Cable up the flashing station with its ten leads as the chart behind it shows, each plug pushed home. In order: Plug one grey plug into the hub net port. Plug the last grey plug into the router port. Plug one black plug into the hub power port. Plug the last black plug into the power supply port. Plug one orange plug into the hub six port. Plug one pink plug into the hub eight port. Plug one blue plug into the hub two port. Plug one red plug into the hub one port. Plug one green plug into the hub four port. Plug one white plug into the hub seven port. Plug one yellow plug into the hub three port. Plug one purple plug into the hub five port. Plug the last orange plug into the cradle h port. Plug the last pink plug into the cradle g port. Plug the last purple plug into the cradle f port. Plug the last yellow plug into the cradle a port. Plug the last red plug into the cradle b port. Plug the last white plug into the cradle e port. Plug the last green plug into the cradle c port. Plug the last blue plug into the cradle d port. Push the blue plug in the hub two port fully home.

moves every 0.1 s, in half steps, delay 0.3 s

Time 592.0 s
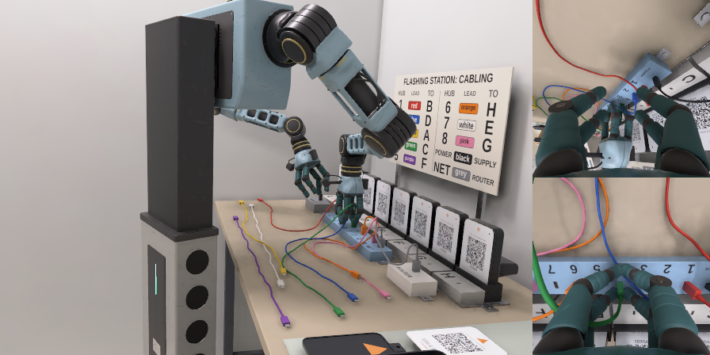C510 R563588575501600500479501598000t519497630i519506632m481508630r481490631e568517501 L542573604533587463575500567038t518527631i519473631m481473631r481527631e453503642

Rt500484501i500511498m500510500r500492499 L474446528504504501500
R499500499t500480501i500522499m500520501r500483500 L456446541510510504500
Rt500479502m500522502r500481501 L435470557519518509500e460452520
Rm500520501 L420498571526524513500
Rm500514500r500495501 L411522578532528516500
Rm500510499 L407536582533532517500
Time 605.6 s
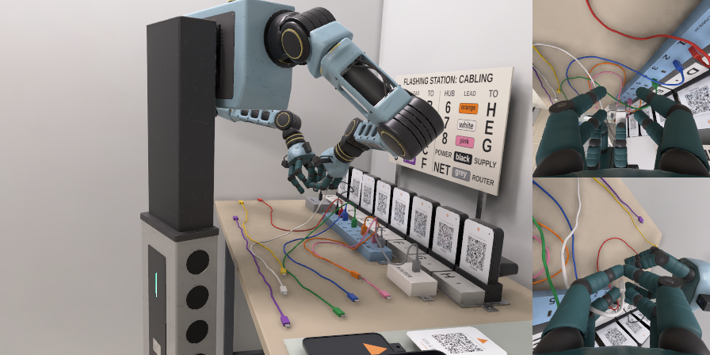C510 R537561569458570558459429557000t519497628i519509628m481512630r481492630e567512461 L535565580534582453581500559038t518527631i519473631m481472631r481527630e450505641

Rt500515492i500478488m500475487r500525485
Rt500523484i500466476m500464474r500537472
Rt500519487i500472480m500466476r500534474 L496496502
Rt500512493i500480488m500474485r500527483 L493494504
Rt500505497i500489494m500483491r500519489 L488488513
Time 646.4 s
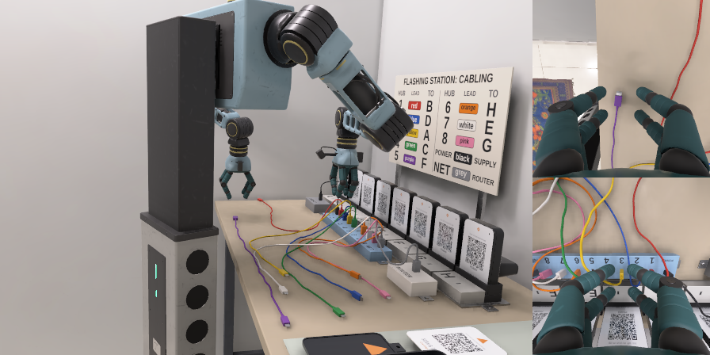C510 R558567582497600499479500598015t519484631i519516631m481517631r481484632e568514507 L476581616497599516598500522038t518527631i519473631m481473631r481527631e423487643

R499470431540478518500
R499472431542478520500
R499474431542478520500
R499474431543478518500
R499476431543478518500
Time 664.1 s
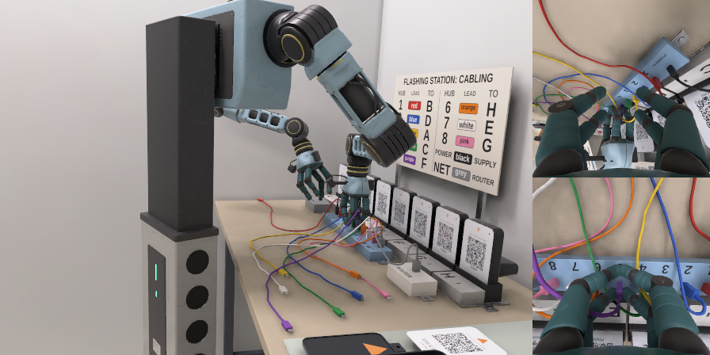C510 R565587566498600498476502597000t519495629i519504630m481506630r481488630e565521492 L543573596534586462575500566038t518527631i519473631m481473631r481527631e455505641

hold
R499508499t500521487i500468475m500467475r500535477 L496482504
R499502499t500510494i500483489m500481488r500522489 L490462510500498500500
Rt500495500i500503499m500501498r500504498 L482440516497494503500
Rt500490502i500511501m500509501r500497501 L478430518493488507500
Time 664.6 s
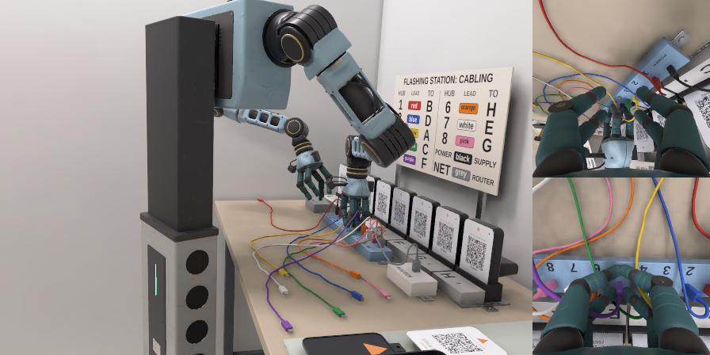C510 R565588566498600498476501597000t519495629i519504630m481506630r481488630e565521492 L543573596534586462575500566038t518527631i519473631m481473631r481527631e455505641

Rm500510501r500496501 L475438512486480512500
Ri500509502m500510502 L475456506481472515500
Rm500509502r500497501 L477472501478468518500
L477480498477464519500
Rm500506501 L479482496475462521500
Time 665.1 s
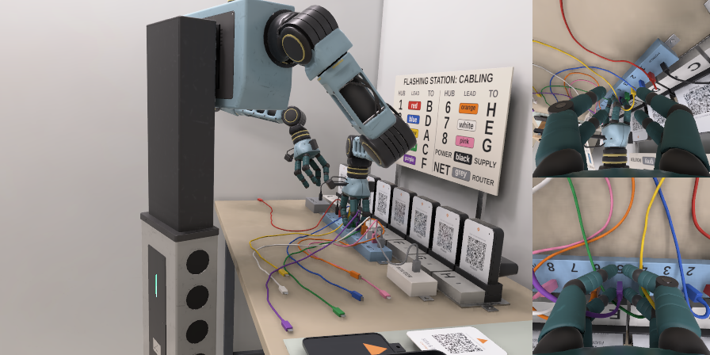C510 R565588566498600498476502597008t519487631i519511630m481511630r481486631e565521492 L540563598533586462571504571038t518527631i519473631m481473631r481527631e451500644

R500500500 L479484496474462519500
R500496500r500498501 L479484496474462519500
R500488500m500504501 L479484496474462519500
R497472500 L477484495475462521500
R496454499 L476484497475462521500
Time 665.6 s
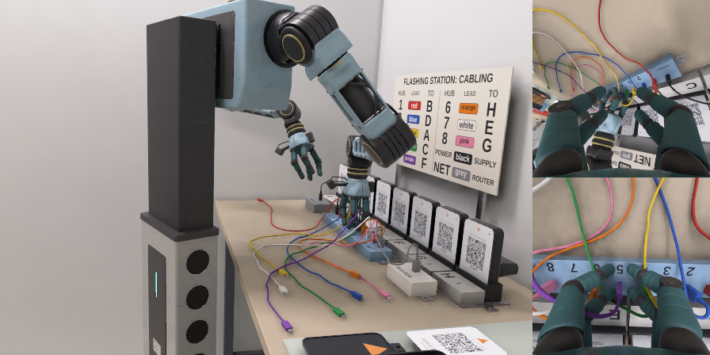C510 R565588566497600498476502597015t519485631i519515631m481516631r481485631e565521492 L535558598533584456550524583038t518527631i519473631m481473631r481527631e446498645

R493430499m500503501r500498500 L477484495475462521500
R487412496m500501501r500500499 L477484495475462521500
R481398494500498500500m500498500r500501499 L477484495474462519500
R478392491500496500500m500496499 L477482495474462519500
R480406487501488499500e524476498 L477482495474462519500
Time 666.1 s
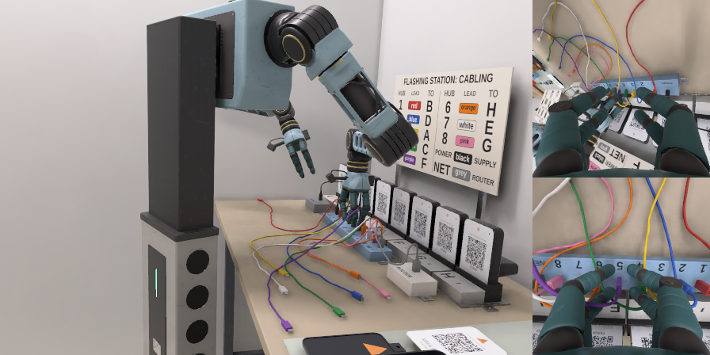C510 R564582566497600498476501597015t519485631i519515631m481519632r481483632e566520491 L531555598534580451522544587038t518527631i519473631m481473631r481527631e440496645

R484430482501476499500r500501500 L477484495475462521500
R492460479504466498500 L477484495475462521500
R498482476504458498500 L477484495475462521500
R502494474506454500500 L477484495474464519500
R502498474506452500500 L480484495475464521500
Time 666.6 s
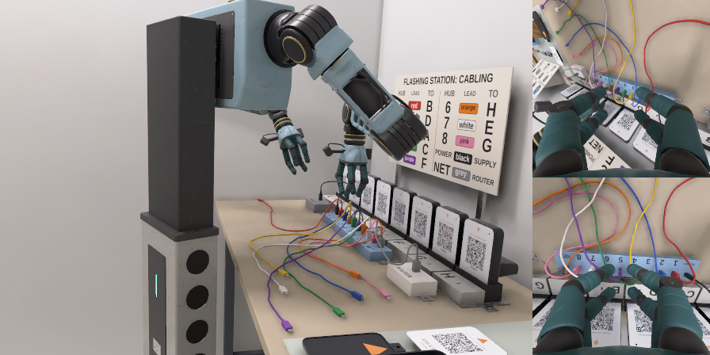C510 R561563565498600499470501596015t519485631i519515631m481516631r481484631e571516490 L527552597537576446492560579038t518527631i519473631m481473631r481527631e434492645

R502500474506450500500 L483486495479470516500
R502500474507450498500 L486490495485476513500
R502502474507450498500 L491494497490486507500
R502500474507452498500
R502500474507452498500
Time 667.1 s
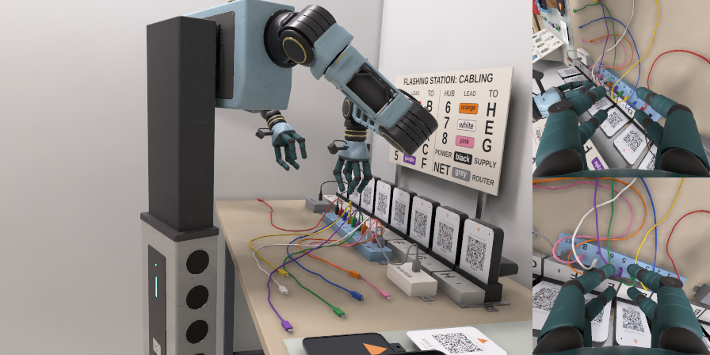C510 R561561560499600502442497582015t519485631i519515631m481516631r481484631e573513484 L523548597540572443464569562038t518527631i519473631m481473631r481527631e429488645

R502500474507452498500
R502502474507450498500
R502502474507450498500
R502500474507450498500
R502500474507452498500
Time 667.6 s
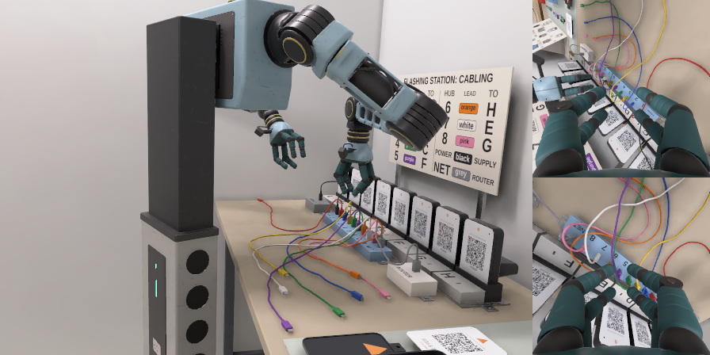C510 R561561556499600507418495557015t519485631i519515631m481516631r481484631e575509476 L522548597542571443458571557038t518527631i519473631m481473631r481527631e427487645

R502500474507452498500
R502500474507452498500
R503502476507452498500
R503500476507452498500
R503502476506452500500
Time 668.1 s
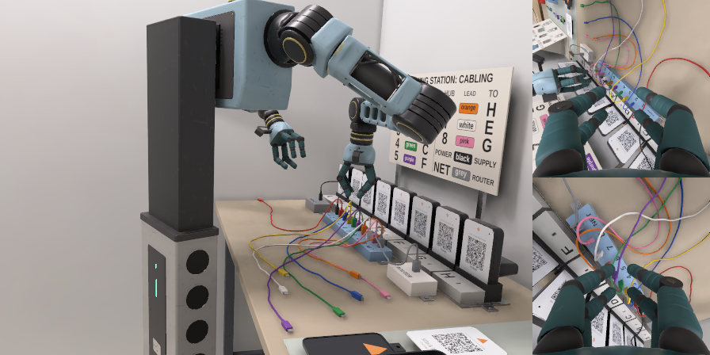C510 R562562551497599511404494526015t519485631i519515631m481516631r481484631e576505469 L522548597542571443458571557038t518527631i519473631m481473631r481527631e427487645

R502500474506450497500
R502500474507450498500
R502500474507452498500
R502500474507452498500
R503500476507452498500
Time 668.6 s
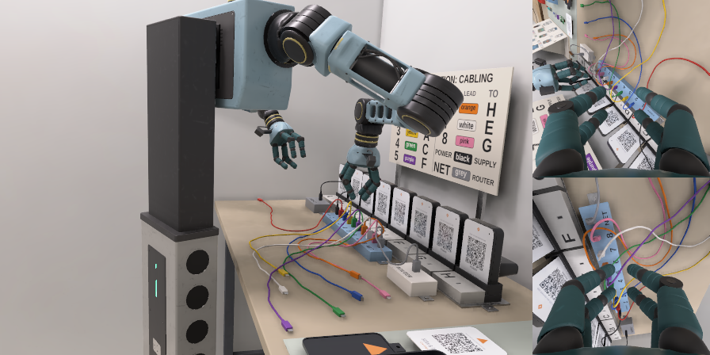C510 R563562547493599514400495492015t519485631i519515631m481516631r481484631e576501463 L522548597542571443458571557038t518527631i519473631m481473631r481527631e427487645

R503502476507452498500
R503502476507454498500
R502500480504460498500
R501500484504470498500
R498500490503482500500
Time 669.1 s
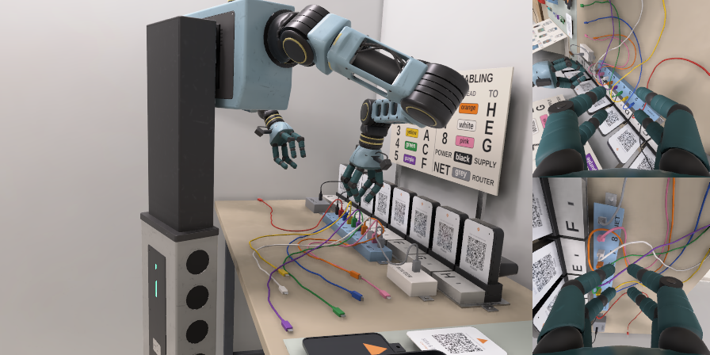C510 R563562542490598516409497459015t519485631i519515631m481516631r481484631e576497457 L522548597542571443458571557038t518527631i519473631m481473631r481527631e427487645

hold
R497500497500496500500
R499498499
hold
hold
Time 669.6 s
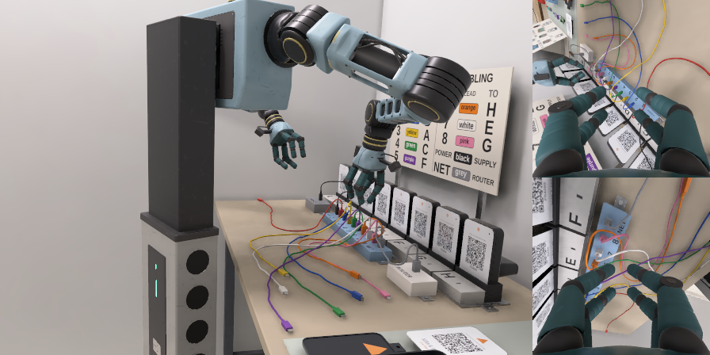C510 R564563539487598517419499442015t519485631i519515631m481516631r481484631e575495455 L522548597542571443458571557038t518527631i519473631m481473631r481527631e427487645

hold
Le496516493
Le490532485
Le485546478
Le483554471
L499500499e483562465
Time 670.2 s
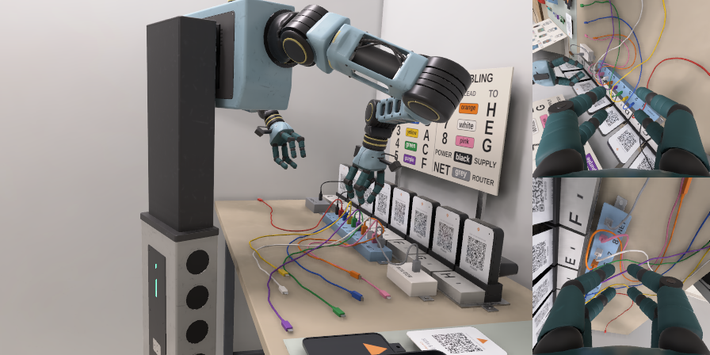C510 R564562539487598516419499441015t519485631i519515631m481516631r481484631e575495455 L522548597542571443458571557038t518527631i519473631m481473631r481527631e427488645

Le484572455
L499500499e487584444
Le488592431
Le496600417
L499500499e505604404
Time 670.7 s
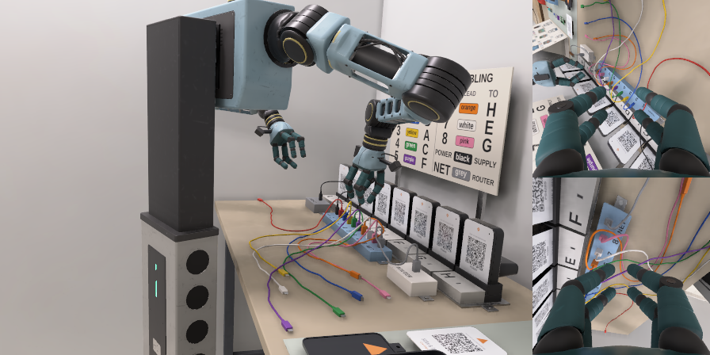C510 R564562539487598516419499441015t519485631i519515631m481516631r481484631e575495455 L522548597541571443458571557038t518527631i519473631m481473631r481527631e424498639

Le514596403
hold
R499500499
hold
hold
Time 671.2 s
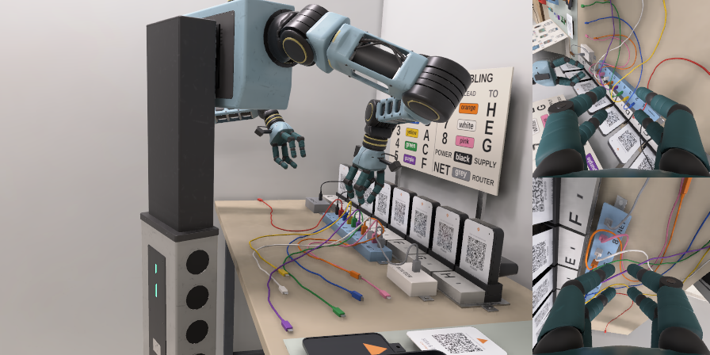C510 R564562539487598516419499441015t519485631i519515631m481516631r481484631e575495455 L522548597542570443458571557038t518527631i519473631m481472631r481527631e423517623

hold
hold
B500500495
B500499486
B500498475
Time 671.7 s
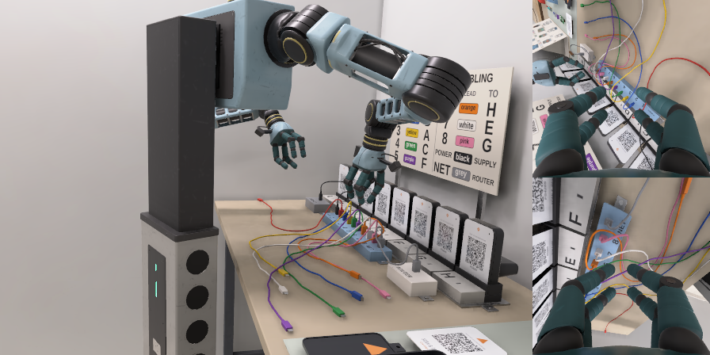C510 R564562539487598516419499441015t519485631i519515631m481516631r481484631e575495455 L522548597542571443458571557038t518527631i519473631m481472631r481527631e424521619

B500498466
B500498457
B500497449
B500497441
B501497434
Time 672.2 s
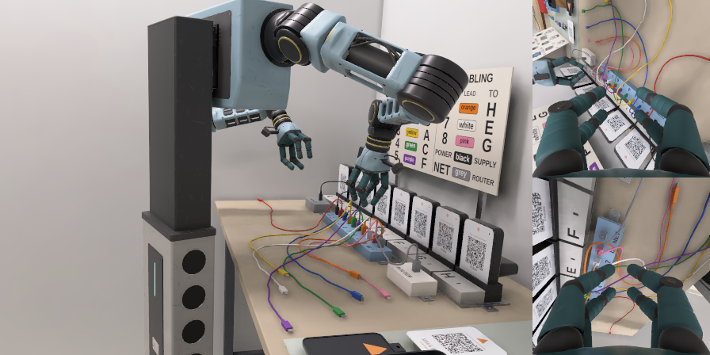C510 R565562531488598517415499447015t519485631i519515631m481516631r481484631e571495448 L528548592537571440462571560038t518527631i519473631m481472631r481527631e430521621

B501496428
B500495423
B500495419
B500496416
B500496415
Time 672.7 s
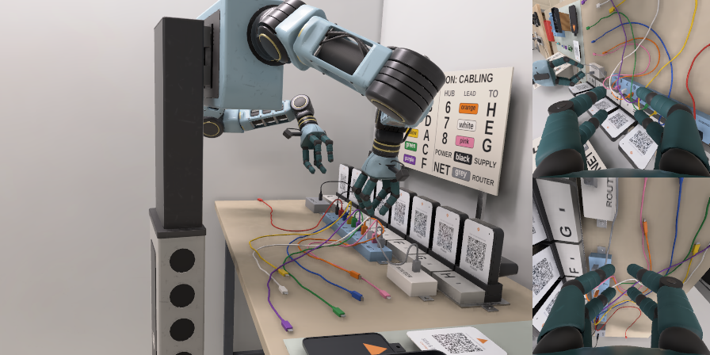C510 R565562508492598519405499468015t519485631i519515631m481516631r481484631e553495427 L543548576522571433477571567038t518527631i519473631m481472631r481527631e453521627

B500495414
B500495415
B500496418
B500496421
B500496425
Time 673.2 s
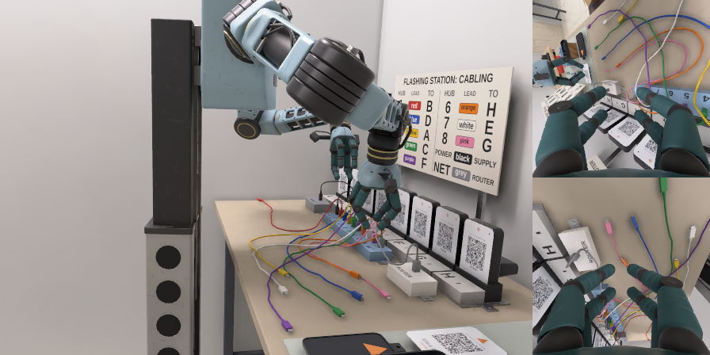C510 R557562479499598521400499498015t519485631i519515631m481516631r481484631e521495405 L556548550501571429498571571038t518527631i519473631m481472631r481527631e486521625

B500496430
B500497437
B501497445
B500497453
B500498461
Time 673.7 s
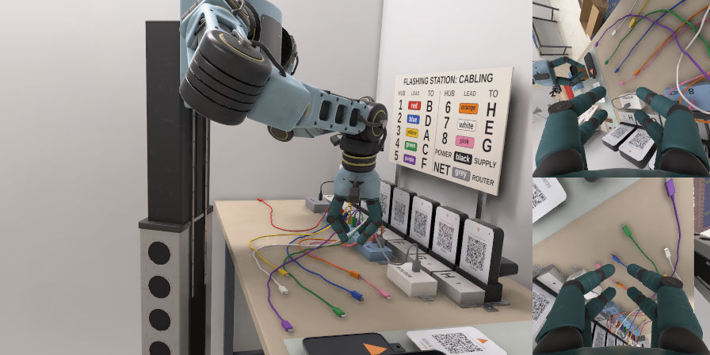C510 R542562456504598521403499525015t519485631i519515631m481516631r481484631e487495394 L561548524482571432518571569038t518527631i519473631m481472631r481527631e514521616

B500499470
B500499480
B500499490
hold
hold
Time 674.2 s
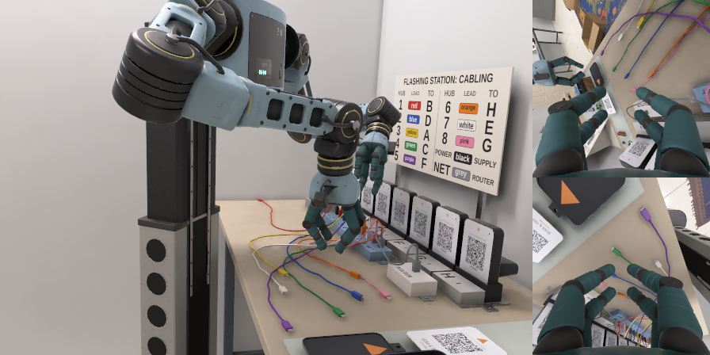C510 R532562445507598520408499539015t519485631i519515631m481516631r481484631e467495392 L560548511472571435527570565038t518527631i519473631m481472631r481527631e529521607

R505502513497494500500t500498500i500502500m500502500r500498500 L506492517
R511504524494486500500t500488500i500512500m500511500r500488500 L515484536
R523510543490474499500m500511500 L528472567
R532514560486464498500m500509500 L538464588
R539516572483456495500 L537464587499502499500
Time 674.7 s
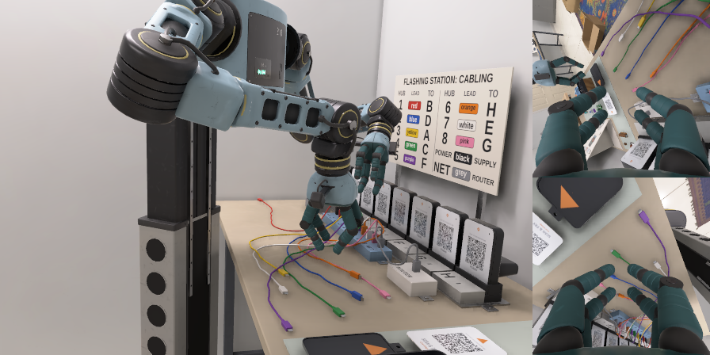C510 R532563445507598519408499539017t519483631i519516631m481517631r481484631e465495393 L561547511471571435528571565038t518527631i519473631m481472631r481527631e531521606

R542518578481452496500 L532470571
R542518578481452496500 L518480545
R541518576481452496500
R541518576481452496500
R541518576480452495500
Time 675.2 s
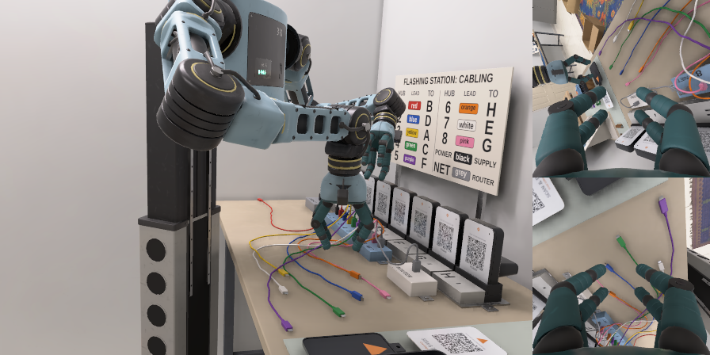C510 R539566457504599511401503513039t519473631i519527631m481527631r481473631e479503398 L568541526472571435529571564038t518527631i519473631m481472631r481527631e529514613

R541518576480450495500
R541518576481450496500
R541520576481452496500
R541522576483452495500
R539534575483452495500
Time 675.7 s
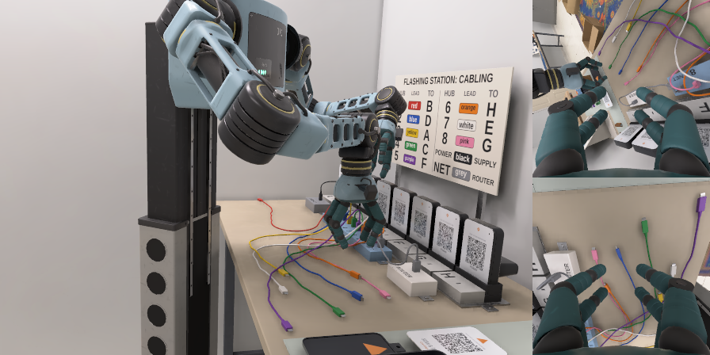C510 R548570472504600499402504479039t519473631i519527631m481527631r481473631e498509411 L569540527471571435529571564038t518527631i519473631m481472631r481527631e529513614

R535544571484454496500
R526554560487464496500
R516554548490474496500
R504548531
R496538519
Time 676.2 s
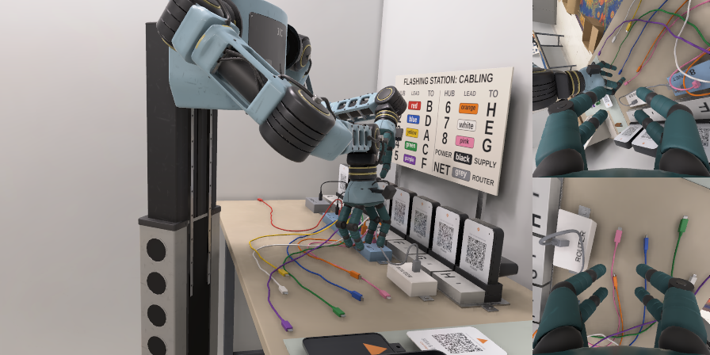C510 R557577487508599488415501448039t519473631i519527631m481527631r481473631e512510427 L569540527471571435529571564038t518527631i519473631m481472631r481527631e529513614

R492526509
hold
R496506502
hold
hold
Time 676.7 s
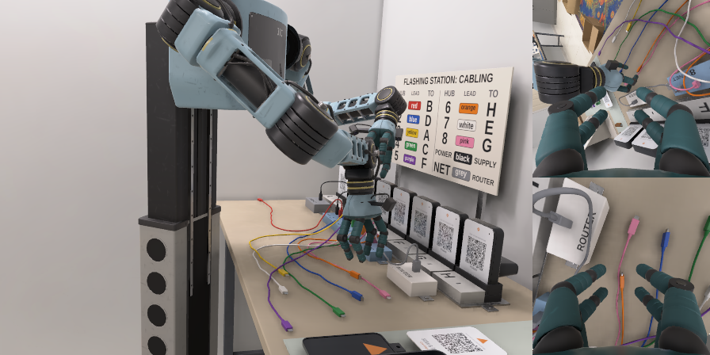C510 R558585493510598486420500441039t519473631i519527631m481527631r481473631e515513436 L569540527471571435529571564038t518527631i519473631m481472631r481527631e529513614

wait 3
R497498497 L497498497
L496498496
hold
R497498497
hold
hold
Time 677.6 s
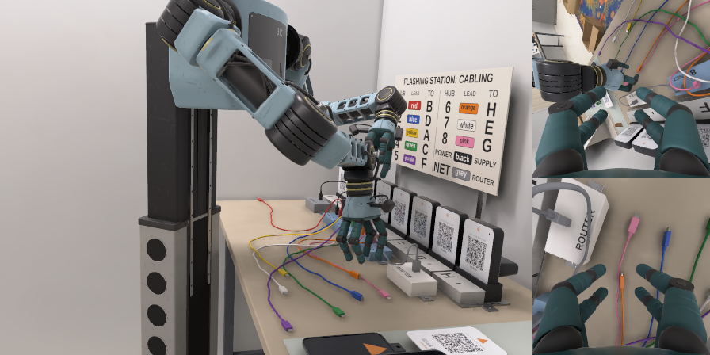C510 R558586493510598486420500441039t519473631i519527631m481527631r481473631e514513436 L569540527471571435529571564038t518527631i519473631m481472631r481527631e529513614

hold
R499506499497500497500t500512500i500488500m500488500r500512500
R498512496494500495500
R498524496487500491500t500506500i500494500m500494500r500506500
R497532494483502486500t500508497i500487496m500487496r500513496
R497536494481502485500t500502500i500497500m500497500r500503500
R497536494483502486500t500508497i500489496m500489496r500511496
R498532496t500512495i500483492m500483492r500517492
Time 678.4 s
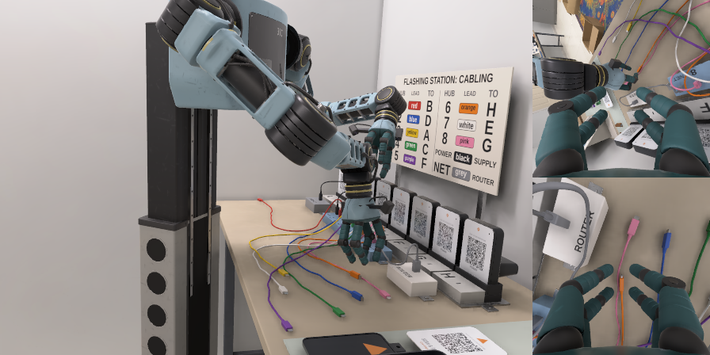C510 R558587492513598483420500441019t519483631i519518631m481518631r481482631e514513437 L568540527471571435529571564038t518527631i519473631m481472631r481527631e529513614

R500528497t500498501i500503501m500503501r500497501
R497520500497500497500
R497514500t500493503
Ri500505502r500493503 L499500499
Rr500498501
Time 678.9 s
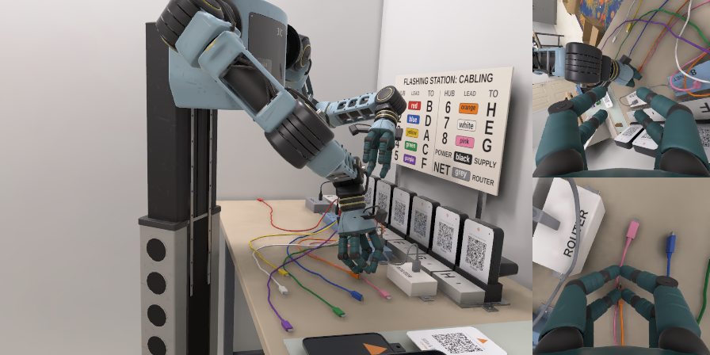C510 R558594491519594473419500442000t519492628i519505627m481506627r481493627e514515442 L568540527471571435529571564038t518527631i519473631m481472631r481527631e529513614

hold
hold
Rm500485493r500515493
hold
hold
hold
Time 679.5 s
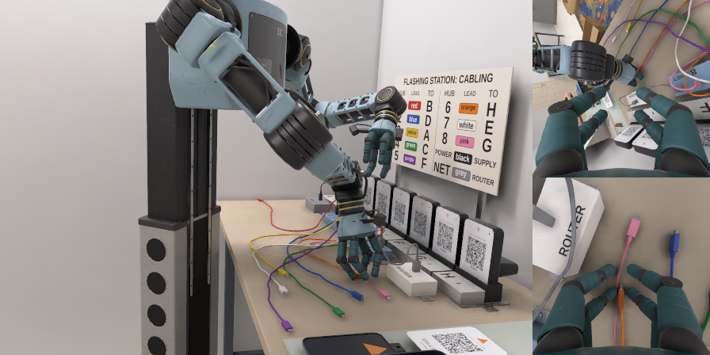C510 R558596491520594472419500442014t519485631i519515631m481514631r481485631e514516444 L569540527471571435529571564038t518527631i519473631m481472631r481527631e529514614

Rr500510496
hold
hold
Rm500490496
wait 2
R499494499 L496502496498504496500t500503500i500497500m500497500r500503500
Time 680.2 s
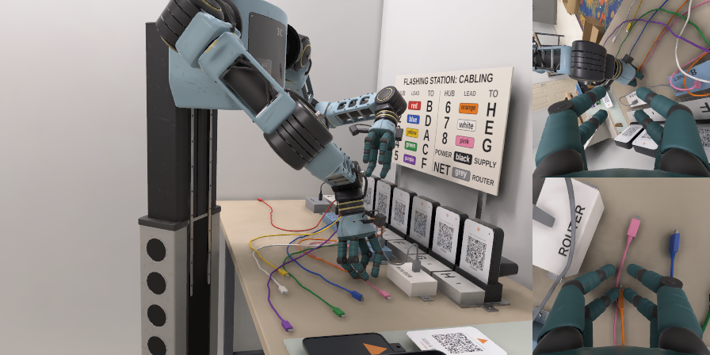C510 R558596491520594472419500442014t519485631i519515631m481510628r481490629e514516444 L569540527471571435529571564038t518527631i519473631m481472631r481527631e529514614

R499486499 L493504490497510492500
R497474497503502500500 L491510483494518483500
R494462495504506501500 L489516476489526476500i500499500
R491454489510512501500 L486520474488530472500
R487450482517520502500 L486520471486534468500
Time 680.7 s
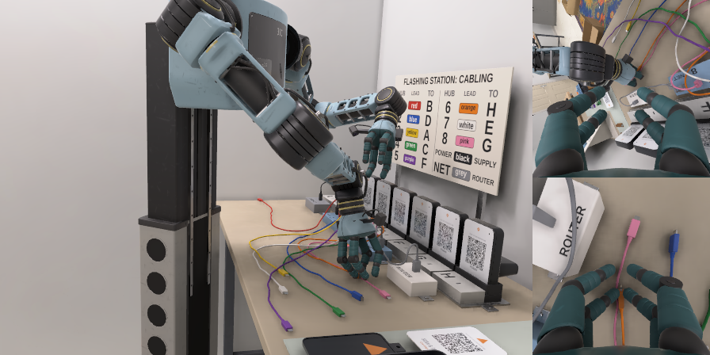C510 R558596491520594472419500442014t519485631i519515631m481510629r481490629e514516443 L568541527471571435531571563042t518529631i519471631m481471631r481529631e529514614

R484448476523528502500 L486520471486534468500
R481446471527534503500 L486520471486534468500
R481444468530538503500 L486522471486534468500
R481446468531538505500 L486522471486534468500
R482454469531538505500 L486522471486534468500
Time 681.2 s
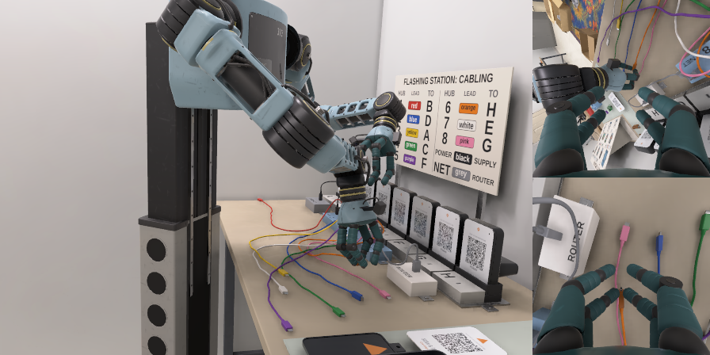C510 R556587489517596478414504449014t519485631i519515631m481510629r481490629e513514435 L567545522471571435556567549043t518530631i519470631m481470631r481530631e530516612

R484464474531538505500 L485522472486534468500
R485476478531538505500 L485522472486534468500
R485486481531538505500 L485522472486534468500
R485492481531538505500 L486520471488534469500
R487492479530538503500 L486520471486534468500
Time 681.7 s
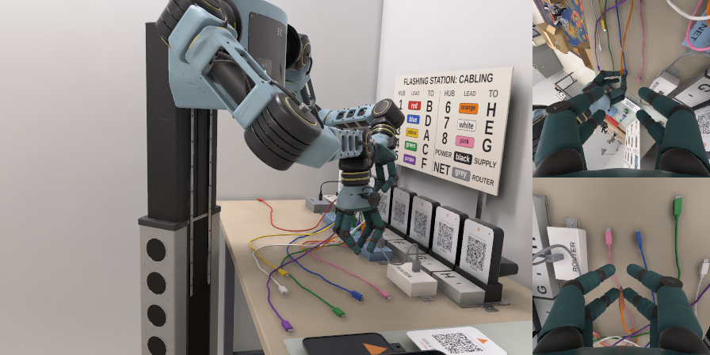C510 R553577484511599496404510475014t519485631i519515631m481510629r481490629e506513422 L564549516471571435578556526043t518530631i519470631m481470631r481530631e531518609

R488492481531538502500 L488520472486534468500
R488492481531538502500 L486522474486534468500e499516480
R487494482533538503500 L486522474486532468500e499516480
R487494482531538505500 L486522471486532468500
R487494482531538505500 L486522471486534468500
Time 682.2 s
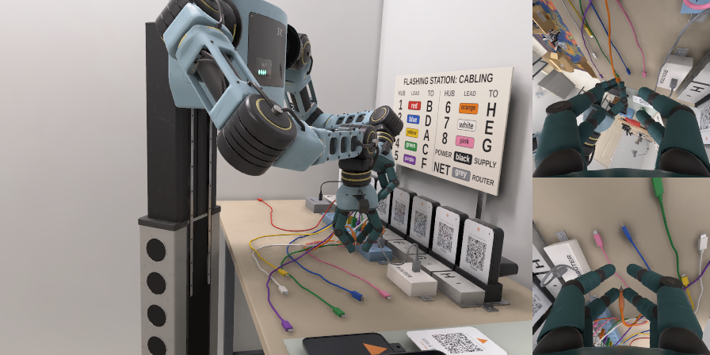C510 R550575481510598514401510503014t519485631i519515631m481510629r481490629e496514414 L562554510471571435592539501043t518530631i519470631m481470631r481530631e532520606

R487494482530536503500 L486522471488534469500
R490496485526530502500 L488520472486532471500
R491496489520522502500 L486520471488530472500
R494496495513514501500 L485518469491524478500
L485516467494516483500
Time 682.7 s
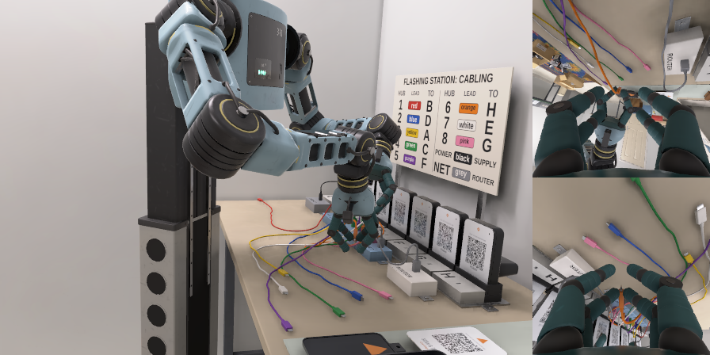C510 R548573477514594532405504531014t519485631i519515631m481510629r481490629e485514408 L560559504471571435595517475043t518530631i519470631m481470631r481530631e532523603

L486512471
R497500500 L486508476498504496500
L491504486
hold
hold
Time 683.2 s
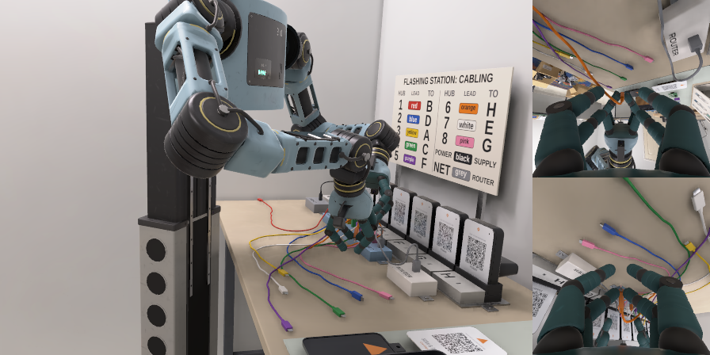C510 R547573476517590539409500541014t519485631i519515631m481510629r481490629e480514406 L557562498471571436592501460043t518530631i519470631m481470631r481530631e533525599

hold
hold
hold
R499500501 L499500501
R499500504
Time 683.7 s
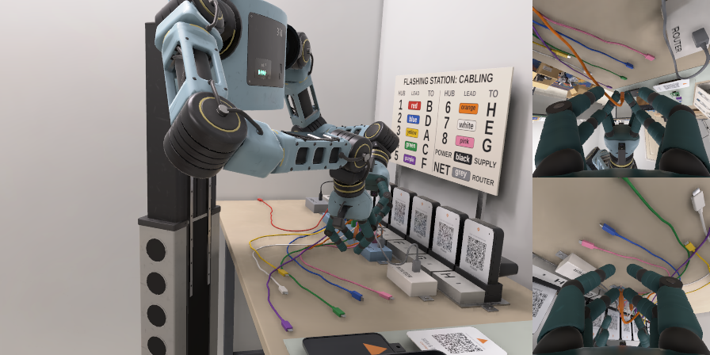C510 R547573476517590539409500541014t519485631i519515631m481510629r481490629e480514406 L556563496471571436591500459043t518530631i519470631m481470631r481530631e533526597

hold
L499500501
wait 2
L496506496t500496500i500505500m500504500r500495500
L493514488497500500500
L489526476496500499500t500496500i500505500m500504500
L488536466494502500500t500496500i500505500m500504500r500495500
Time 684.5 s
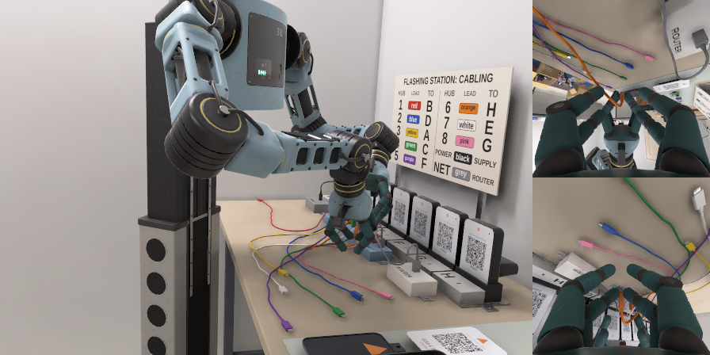C510 R547573477517590539409500541014t519485631i519515631m481510629r481490629e480514406 L556563496471571436591500459043t518530631i519470631m481470631r481530631e533526597

L486538462t500496500i500505500m500504500r500495500
L486536465496500499500t500496500i500505500m500504500r500495500
L489526473t500496500i500505500m500504500r500495500
L491518483499500499500t500496500i500505500m500504500r500495500
Lt500496500i500505500m500504500r500495500
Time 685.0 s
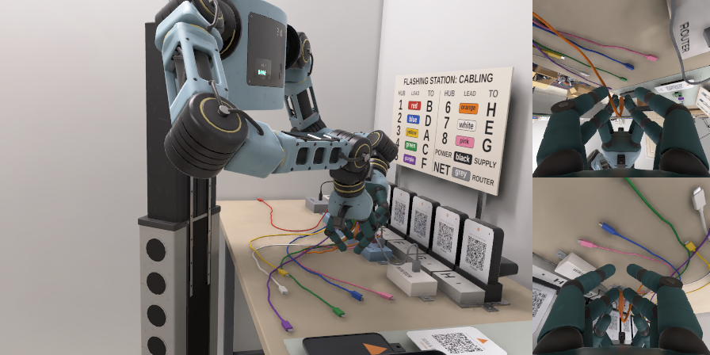C510 R547573477517590539409500541014t519485631i519515631m481510629r481490629e480514406 L555568492470569434591500459031t518524631i519476631m481475631r481523631e532528594

Lt500496500i500505500m500504500r500495500
Lt500496500i500505500m500504500r500495500
Lt500496500i500505500m500504500r500495500
Lt500496500i500505500m500499500r500495500
Lt500496500i500505500r500495500
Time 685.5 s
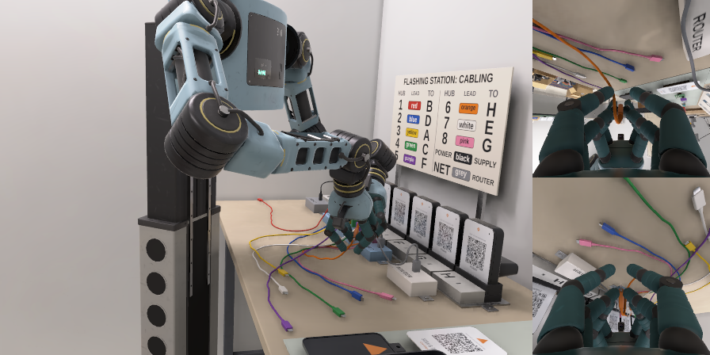C510 R547573477517590539409500541014t519485631i519515631m481510629r481490629e480514406 L553572488471569434591499459018t518518631i519483631m481481631r481516631e531530591

Lt500496500i500505500r500495500
Lt500496500i500505500r500495500
Lt500496500i500505500r500499500
Lt500496500i500505500
Lt500496500i500505500m500499500r500501499
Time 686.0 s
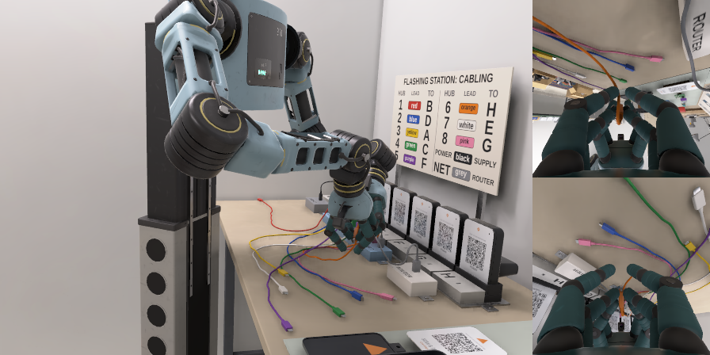C510 R547573477517590539409500541014t519485631i519515631m481510629r481490629e480514406 L553572488471569434591499459005t518512631i519490631m481481631r481510631e531530591

Lt500496500i500505500
Lt500495500i500506500
Lt500494500
Lt500493499
Lt500492496i500514494m500508498r500491497
